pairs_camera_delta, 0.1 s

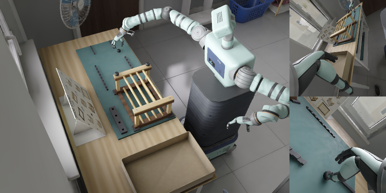R -200 -383 2158, -1 65 76, -91 30 -28, 40, tips 13 13 104, 18 66 105, 3 66 105. L 481 163 1452, -2 64 77, 97 21 -15, 81, tips 13 10 103, 18 -89 104, 3 -90 105. Base. Camera 1489, 1 -64 -76

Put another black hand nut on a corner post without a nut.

R: position x=+0 y=+2 z=+27 rotation rx=+0.5 ry=-0.6 rz=-0.8 grip=+1 thumb thumb_x=+0 thumb_y=+0 thumb_z=+0 index index_x=+0 index_y=+0 index_z=+0 middle middle_x=+0 middle_y=+0 middle_z=+0 | L: position x=+0 y=+0 z=+0 rotation rx=+0.1 ry=+0.0 rz=+0.0 | base forward=+0 left=+0 turn_left=+0.0
